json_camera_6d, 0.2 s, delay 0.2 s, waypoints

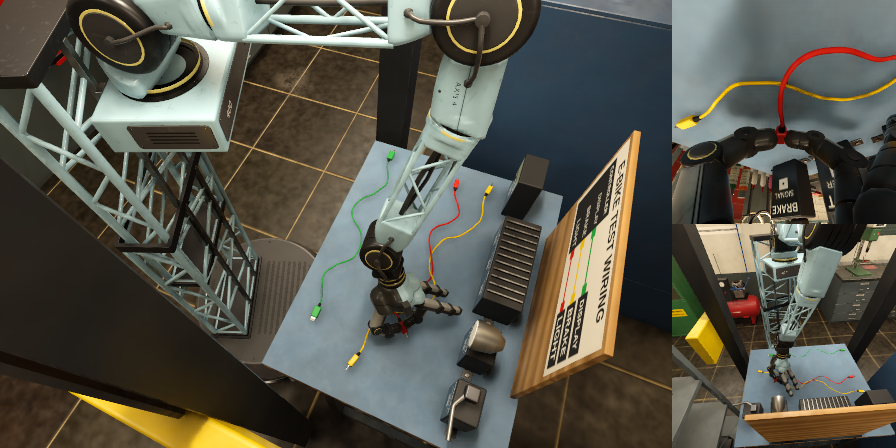R 164 247 1002, 25 74 62, 91 -40 11, 6, tips 0 -19 157, 30 127 155, 0 10 159, -30 125 156. Base. Camera 1038, -5 -50 -86
{"arm": {"position": [0.164, 0.247, 1.002], "rotation": [-0.332, -0.538, 0.775, 0.909, -0.403, 0.109], "gripper": 0.006, "thumb": [0.000, -0.019, 0.157], "index": [0.030, 0.127, 0.155], "middle": [0.000, 0.010, 0.159], "ring": [-0.030, 0.125, 0.156]}, "base": [0.000, 0.000, 0.000]}

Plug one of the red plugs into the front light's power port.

{"arm": {"position": [0.203, 0.253, 0.992], "rotation": [-0.619, -0.328, 0.714, 0.683, -0.673, 0.283], "gripper": 0.000, "thumb": [0.000, -0.004, 0.148], "index": [0.030, 0.127, 0.154], "middle": [0.000, -0.015, 0.142], "ring": [-0.030, 0.128, 0.155]}, "base": [0.000, 0.000, -0.001]}
